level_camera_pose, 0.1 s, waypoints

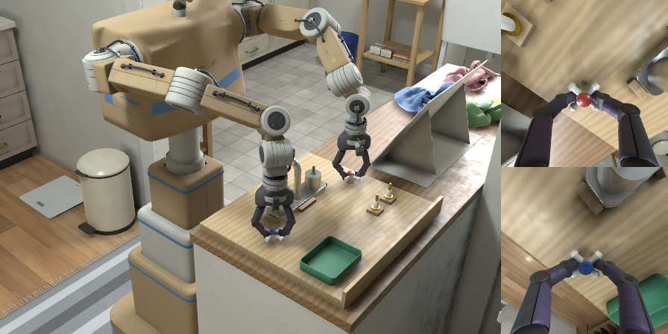R 60 913 1167, 0 100 0, 100 0 8, 15, tips 0 -14 146, 0 17 146. L 293 912 1440, 1 100 0, -100 0 -8, 15, tips 0 15 146, 0 -16 146. Base. Camera 960, 0 52 85, 100 0 0
R515728542500600500600500508015t500500500i500500500 L573728610501600500400500492015t500500500i500500500 B500500500

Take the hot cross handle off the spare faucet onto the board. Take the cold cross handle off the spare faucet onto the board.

R515728542500600500600500508001t500502499i500497499 L573728610499600500400499491001t500498499i500504499
